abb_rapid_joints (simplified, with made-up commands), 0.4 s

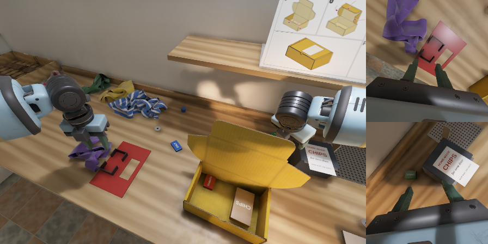R joints 110 52 -106 103 58 -89 115, 531 -381 118, 23 -47 -85, -87 -49 4, 74. L joints 104 52 -90 103 85 -86 51, 489 280 131, 0 0 -100, 0 -100 0, 43. Torso joints 454. Base. Head 0 46. Camera 166 0 571, 70 0 -71, 0 -100 0
T_ROB_R: MoveAbsJ [110.2,51.8,-105.7,102.6,57.9,-89.1,115.5], v10, fine, tool0;
T_ROB_R: g_MoveTo 74.5;
T_ROB_L: MoveAbsJ [104.0,52.5,-90.0,103.0,84.8,-85.8,50.8], v10, fine, tool0;
T_ROB_L: g_MoveTo 43.2;
Set_torso [454.2];
Set_base [0.0,0.0,0.0];
Set_head [-0.1,45.6];

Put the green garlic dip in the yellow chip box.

T_ROB_R: MoveAbsJ [105.4,40.7,-106.5,83.5,55.9,-89.0,122.0], v200, fine, tool0;
Set_base [-0.1,0.1,0.0];
